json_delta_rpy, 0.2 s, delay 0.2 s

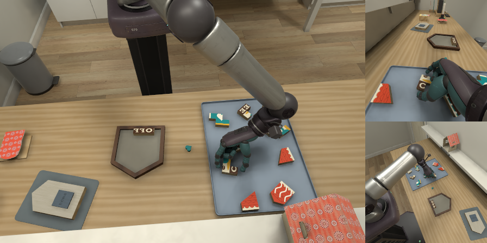R 574 184 29, 51 -20 -84, -37 -93 0, 39, tips 15 9 125, 15 84 126, 6 43 74, -10 40 66, -21 39 59. Base. Camera 856 9 750, -55 7 -83, 19 98 -4

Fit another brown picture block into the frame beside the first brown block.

{"arm": {"grip": 0.40, "thumb": {"thumb_x": 0.0, "thumb_y": -2.9, "thumb_z": 0.0}, "index": {"index_x": 0.0, "index_y": 2.9, "index_z": 0.0}, "middle": {"middle_x": 0.0, "middle_y": 1.0, "middle_z": 1.1}, "ring": {"ring_x": 0.0, "ring_y": 0.0, "ring_z": 1.5}, "little": {"little_x": 0.0, "little_y": 0.1, "little_z": 1.8}}}
